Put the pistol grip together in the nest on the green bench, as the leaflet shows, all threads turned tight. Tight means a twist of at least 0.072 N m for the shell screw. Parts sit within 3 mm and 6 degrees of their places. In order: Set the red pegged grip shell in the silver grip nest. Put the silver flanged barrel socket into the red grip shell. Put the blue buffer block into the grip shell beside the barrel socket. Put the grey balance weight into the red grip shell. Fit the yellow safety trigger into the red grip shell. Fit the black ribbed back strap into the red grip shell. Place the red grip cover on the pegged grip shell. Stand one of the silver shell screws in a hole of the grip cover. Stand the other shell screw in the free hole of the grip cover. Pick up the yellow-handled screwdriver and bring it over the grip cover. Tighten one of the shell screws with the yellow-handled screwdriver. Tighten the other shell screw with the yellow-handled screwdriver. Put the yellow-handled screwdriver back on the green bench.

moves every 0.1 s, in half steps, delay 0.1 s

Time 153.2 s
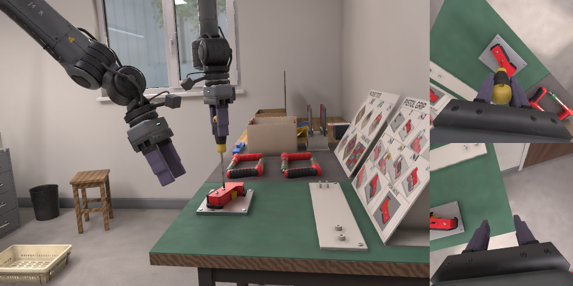C510 R478554434540591488472500404052e396441414 L503541493501600499474501597033e499478583

L503508503501612498500
L503508503501612498500
L503508503501610498500
L501508502499612498500
L503508503500612500500
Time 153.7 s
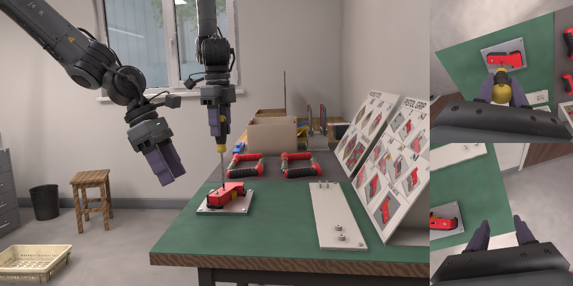C510 R478554434540591488472500404052e396441414 L503541493500600498570501571033e498478584

L502508501499610498500
L500510500499612498500e508502481
L499510502499612498500e511502476
L499510502498612499500
L499510502498612499500
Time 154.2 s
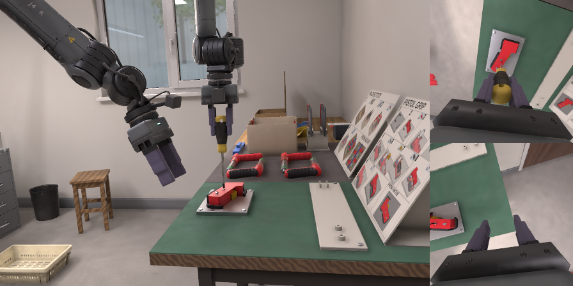C510 R478554434540591488472500404052e396441414 L504541493498600499597502476033e496478580

L498510501500612500500
L498510501500612500500
L499510504498612499500
L499510504498604499500e521500492
L499510504501566498500e517500505
